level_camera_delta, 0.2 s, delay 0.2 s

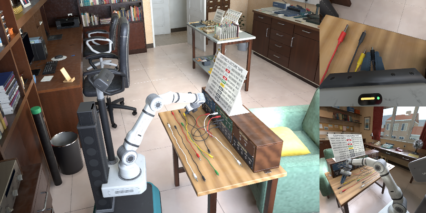R 143 1096 1957, -38 76 52, 81 0 59, 10. Camera 1862, -3 47 88, 100 7 0

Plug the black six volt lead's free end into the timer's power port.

R499460495500507500490
